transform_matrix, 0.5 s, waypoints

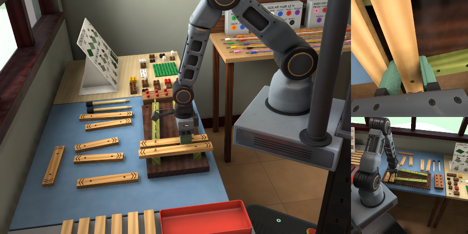R 364 183 72, 0 0 -100, 60 -80 0, 35. Base. Camera -173 1102 805, 45 -73 -52, -86 -50 -5
matrix: 0.803 0.596 0.003 0.364 0.596 -0.803 0.001 0.183 0.003 0.001 -1.000 0.072; gripper: 0.035
base: 0.000 0.000 0.000

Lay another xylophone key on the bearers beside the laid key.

matrix: 0.803 0.596 0.003 0.376 0.596 -0.803 0.001 0.181 0.003 0.001 -1.000 0.098; gripper: 0.050
